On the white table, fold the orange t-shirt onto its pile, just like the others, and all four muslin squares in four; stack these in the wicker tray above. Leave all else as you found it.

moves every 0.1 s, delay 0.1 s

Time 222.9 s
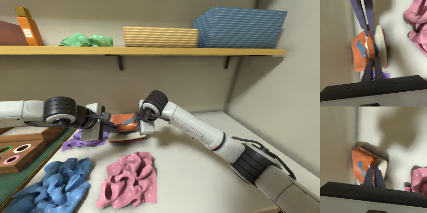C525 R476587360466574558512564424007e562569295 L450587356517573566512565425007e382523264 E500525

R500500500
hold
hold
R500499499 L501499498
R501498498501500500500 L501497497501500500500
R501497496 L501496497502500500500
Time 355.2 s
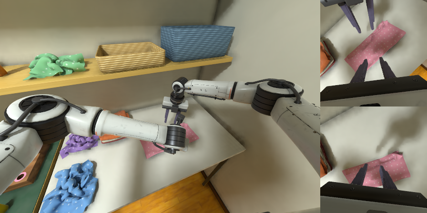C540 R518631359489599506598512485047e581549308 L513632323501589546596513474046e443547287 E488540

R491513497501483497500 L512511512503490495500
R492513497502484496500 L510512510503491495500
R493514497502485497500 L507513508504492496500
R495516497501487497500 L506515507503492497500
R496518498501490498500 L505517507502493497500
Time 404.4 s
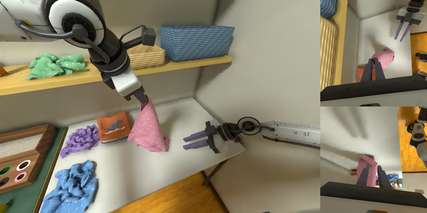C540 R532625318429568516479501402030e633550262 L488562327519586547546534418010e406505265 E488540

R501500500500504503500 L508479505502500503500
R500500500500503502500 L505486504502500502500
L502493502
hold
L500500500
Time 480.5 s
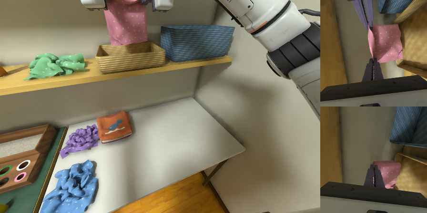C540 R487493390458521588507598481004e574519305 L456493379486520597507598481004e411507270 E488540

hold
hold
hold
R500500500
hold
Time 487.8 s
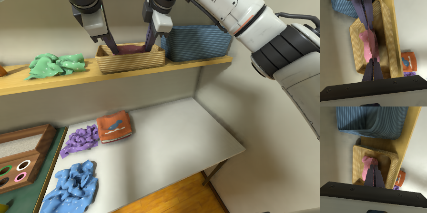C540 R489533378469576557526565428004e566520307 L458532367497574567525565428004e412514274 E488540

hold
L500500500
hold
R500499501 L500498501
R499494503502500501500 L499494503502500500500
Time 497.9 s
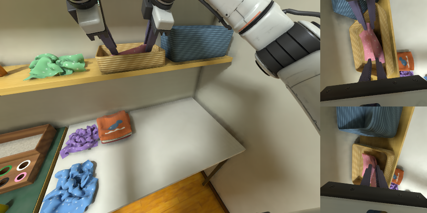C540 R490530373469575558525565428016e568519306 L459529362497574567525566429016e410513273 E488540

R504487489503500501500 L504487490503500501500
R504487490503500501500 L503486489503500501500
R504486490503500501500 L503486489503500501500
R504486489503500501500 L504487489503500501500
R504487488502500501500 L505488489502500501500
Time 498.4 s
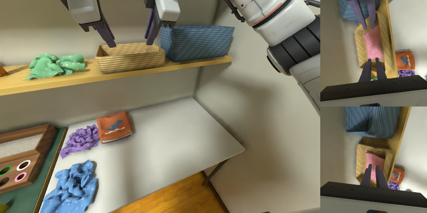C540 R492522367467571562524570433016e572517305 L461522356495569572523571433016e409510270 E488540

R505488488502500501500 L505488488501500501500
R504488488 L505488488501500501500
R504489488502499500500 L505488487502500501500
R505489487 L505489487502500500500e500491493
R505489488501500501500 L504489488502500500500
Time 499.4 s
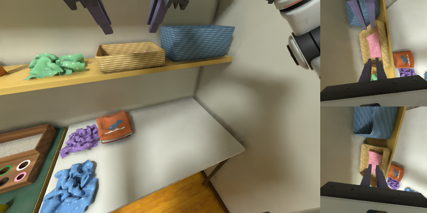C540 R496512356465567566523574437016e578513302 L465511345494565576521575438016e409502265 E488540

hold
R495500496501499500500 L492501495
R489500491501497501500 L482501489
R482500486501496501500 L472502483501501501500
R479501484502495501500 L467504480502502502500
R477501485502494501500 L464505480502502502500
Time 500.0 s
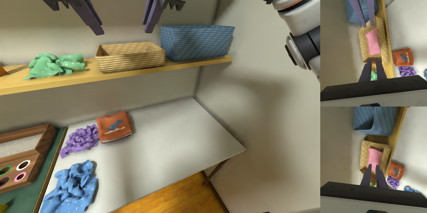C540 R492512354463566566524575438016e576513302 L459512342494565576521575438016e401504262 E488540

R476501486502494501510 L464505481501501502510
R475501487502494501500 L464506483501501502500
R475501488502494501500 L463506484501502502500
R474502489502494501500 L463507485501502502500
R474504491502495501500 L463508487501501501500
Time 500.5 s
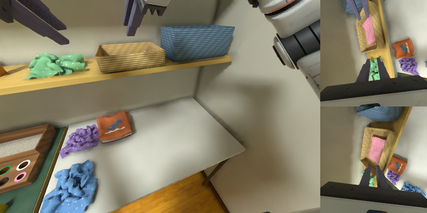C540 R478513345454562564529578445026e571513304 L437515331494561579515579441026e383513249 E488540

R473506492501495501500 L463509488501501501500
R472507494501495501500 L463510489500502501500
R472509495501495501500 L463511490500502501500
R471511496501495501500 L463512490501502501500
R470512498501495501500 L462514491501502501500e487519464
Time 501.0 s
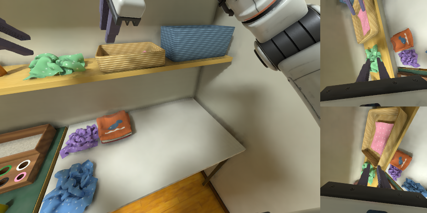C540 R462516341447560560533580450026e562515305 L416520325496559581512580442026e372524233 E488540

R470513499502495500500 L461514493501502501500e490517465
R469515500502495500500 L462515494501502501500
R470516501501495501500 L464516495501501501500
R476513501501496501500 L471513497501501501500
R483508502501497501500 L480508498
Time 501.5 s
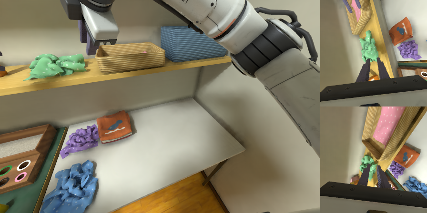C540 R447523341442558557537581455026e552519306 L397528321498557582508582443026e366535214 E488540

R492504501 L490504499
hold
hold
hold
R493502503500503499495 L500501506500498501495
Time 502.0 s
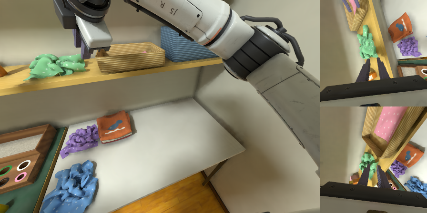C540 R441527341439557555538582457026e549521306 L390531320498557582507582444026e366537210 E488540

R486504505500506499486 L500503512499496501485
R481507507501508498500 L499506517499494501500
R479508510501511498474 L499506520499492502474
R480508510501512498500 L499506520499491503500
R484508510501511498500 L498507517499492502500
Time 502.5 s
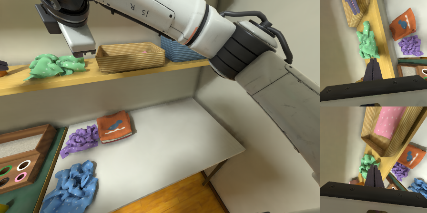C540 R433529345448558563535581453000e538518302 L390533327489558581510582443000e366535218 E488540

R488508511501507498500 L498507515499495501500
R490508511501504499500 L497507513500498501500
R492508511 L498508512500499501500
R493509509 L498509511
R494508509 L498508510
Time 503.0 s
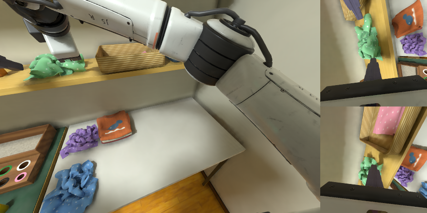C540 R427534350458559569531581450000e525518297 L389537335481558579513581443000e368534226 E488540

R494508509 L498507509
R495508507 L498506507
R496508507 L498505505
R496507507 L498504504e500497498
R496507505 L498504504e500498499
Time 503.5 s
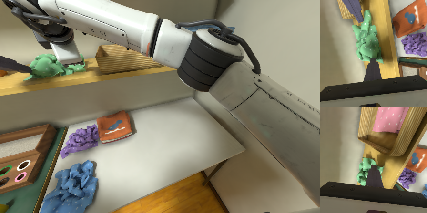C540 R423539355458559569531581450000e522521296 L388541340481559579513581443000e368535228 E488540

R497507504 L498503503
R498507504 L499504503
R498506503
R499504502 L500501501
hold
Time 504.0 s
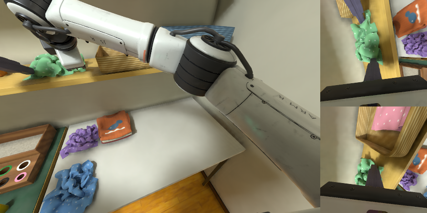C540 R422542358458559569531581450000e521523296 L387543342481558579513581443000e368535228 E488540

hold
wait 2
R500501500 L500501500
R500502500 L500502500
R500503501 L500502500
L500502500
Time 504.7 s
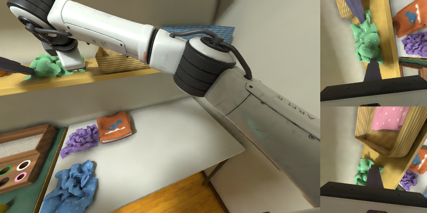C540 R422543358458559569531581450000e521524296 L387543342481558579513581443000e368535228 E488540

R500501500
hold
hold
hold
R500502500 L500501500
L500502499
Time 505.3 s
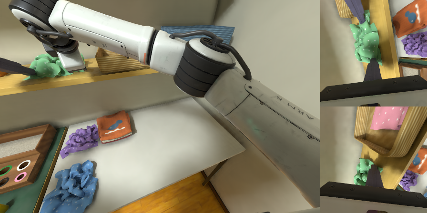C540 R422544358458559569531581450000e521524296 L387544342481558579513581443000e368535228 E488540

R500502499 L500503499
R501502497 L501502498
R502502495 L501502496
R502501493 L502502494
R503501491 L503502491
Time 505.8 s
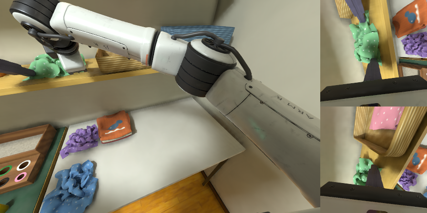C540 R422544357458559569531581450000e522524297 L387544341481558579513581443000e368536227 E488540

R504501489 L503502490
R504501490 L502502491
R502501493 L502502494
R501501496 L501502497
R500501499
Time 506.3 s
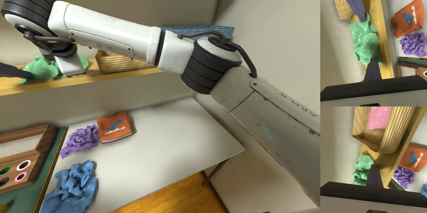C540 R424544352458558569531581450000e525524299 L388544337481558579513582444000e367536224 E488540

hold
hold
hold
R500501498 L501502498
R502501495 L502502496
R503501493 L502502493
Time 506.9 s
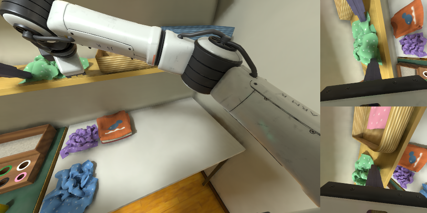C540 R424544351458559569531581450000e525524299 L389544336481558579513582444000e367536224 E488540

R503501491 L502502492
R503501490e505496501 L502502492
R504501490 L502502492
R504501490 L503502492
R504501491 L503502492
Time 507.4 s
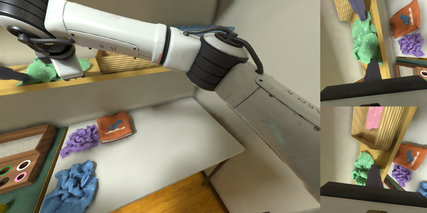C540 R426544346458558569531581450000e528522300 L390544332481558579513582444000e366537221 E488540

R504501490 L502502492
R504501490 L502502492
R503501490 L503502492
R503501491 L503502492
R503501493 L502502494
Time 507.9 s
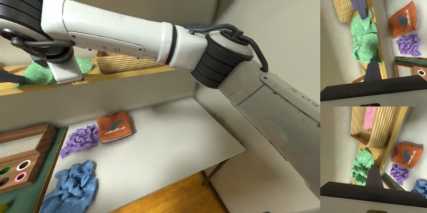C540 R428544341458558569531581450000e530522300 L391544328481558579513582444000e366537218 E488540

R502501495 L501502496
L501502498
hold
hold
hold
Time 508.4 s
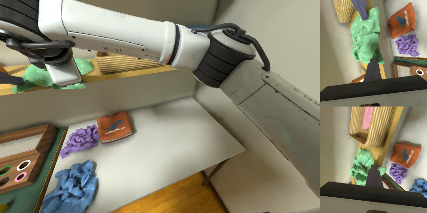C540 R429544339458559569531581450000e530521301 L392544326481558579513582444000e366537217 E488540

hold
hold
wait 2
R501493499501499501500 L500495498501503500500
R503486498502497502514 L499488496503506500514
R505483496504496503510 L499483494505509500510
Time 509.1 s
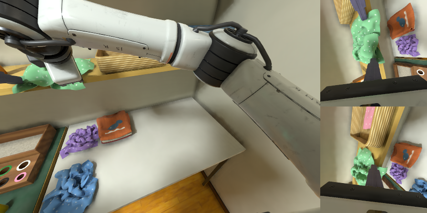C540 R430542338456558569531582451000e531521301 L392543325483557580511582444000e366537215 E488540

R507485493505496504515 L499485491506511500515
R510491489505495504500 L499492487506512500500
R512497486505495504514 L500498483506512500522
R513501483505495504500 L500501481507512500500
R513504482505495504508 L499503480507512499508
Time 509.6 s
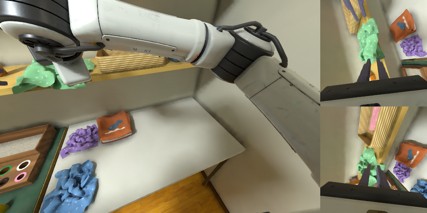C540 R434537333447549570529587461022e541521304 L391538319499549587501587451022e366541200 E488540

R512506485505496504500 L499506482506511499500
R510508488504496503500 L499507485506511500500
R508514491504496503500e511522507 L499512488505510500500e510510476
R507519493504497503500e508533508 L498516490504509500500
R505518495502497502500e507530506 L498516494504507500500
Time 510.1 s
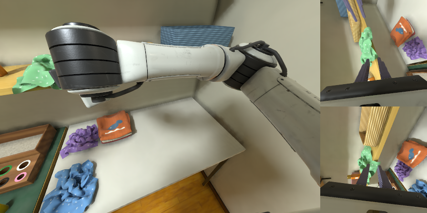C540 R441542325438537569525593472030e550528308 L391542310520537591493593464030e371546180 E488540

R503513497502498501500e503521503 L499512496503505500500
R501507499 L500506498
R500503500500500500500
L500501500
hold
R500500501500500500506
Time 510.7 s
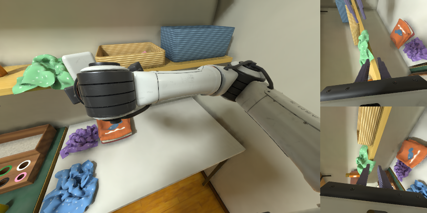C540 R442547324435534568524594475030e552538310 L390547308525534591491594468030e373548176 E488540

R498501504 L500501502
R495502508501499500516 L499503505501501500500
R492502512501498501500 L499504508501502500500
R491502515501498501514 L499503509501502500500
R491502515501497501500 L500503509502502499500
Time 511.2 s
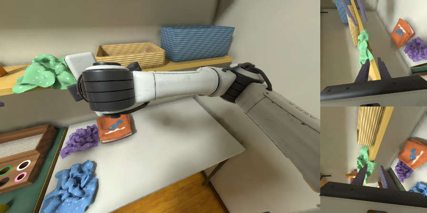C540 R439548328434533567523594476056e552539310 L390548311527533591490594469030e373548177 E488540

R492502513501497502500 L500503509502502499500
R492501511 L501501509501502500500
R492501510 L502501508
R491501508e495497499 L502501508
R492501508 L502501508
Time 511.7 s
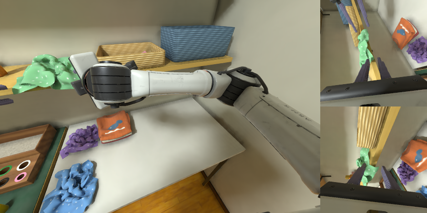C540 R435549335431531566522595478060e552542310 L390549316530531590490595471030e371547181 E488540

R492501508 L503501508
R492501506 L503501507
R494501503 L503500505
R496500502 L502500504
hold
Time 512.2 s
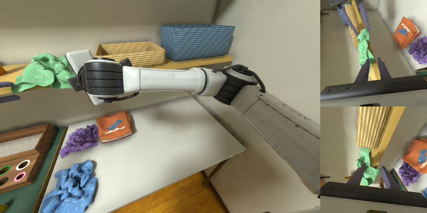C540 R431549338431531566522595478060e549540310 L392548319530531590490595471030e369546185 E488540

hold
hold
R500498500 L501499501500500500503
R501497499500499500491 L501499502
R502497498 L501499502
R502497497500500500485 L501499502
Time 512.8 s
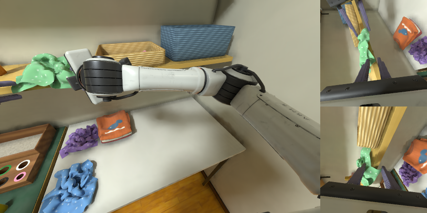C540 R430548338431531565523595478060e549540310 L392548320530531590490595471030e369546186 E488540

R503498496 L500499501500500500495
R503499494500500500493 L500499500500500500487
R503499495 L500498500
R503499496500500500493 L500498500
R503498497 L500498500
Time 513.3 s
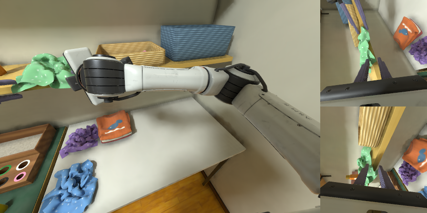C540 R432547336431531565523595478038e550540310 L393547321530531590490595471023e369545187 E488540

R502498497500500500493 L500498500500500500493
R501498497
R501498498500500500493 L500499500
R501498499 L500498500
R501498499500500500491 L500498500500500500495
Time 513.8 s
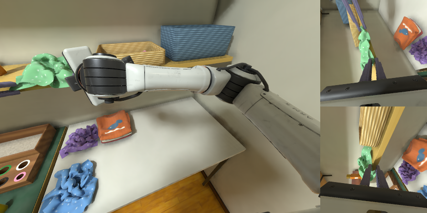C540 R433546334431531565522595478017e551539310 L393547320530531590490595471013e369545187 E488540

R501498499500500500491 L500499500
R501499499500500500495 L500499500500500500495
R501500499
R500501499 L500502500
R500501499
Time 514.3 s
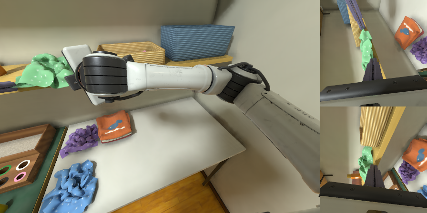C540 R433545334431531565522595479003e551539310 L392545321530530590490595472002e369545187 E488540

hold
hold
hold
hold
R503495498499501499500 L500497496498500499500
R505489495497501498500e500486499 L501491491496500499500
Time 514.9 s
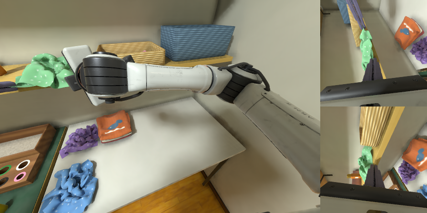C540 R434545333431531565523595478003e551539310 L393545320530531590490595471002e369545187 E488540

R508483491496501497500e500479498 L502483487494499498500
R512479490495501496500 L503479484493498498500
R514478490494501496500 L504479484493499498500
R514479490494501496500 L505479485493499497500
R514480490494502496500 L505480486492498497500
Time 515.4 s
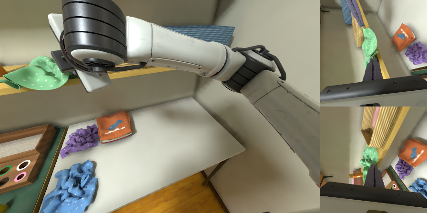C540 R440535328434541563528591469003e552530309 L394536313530540587494591460002e368545188 E488540

R516480491494502496500 L505481486492498497500
R518481491494502496500 L506481486493498497500
R519482491494502495500 L507482487493498497500
R520482491494503495500 L508483488493498497500
R521482492494503496500 L508482488493497497500
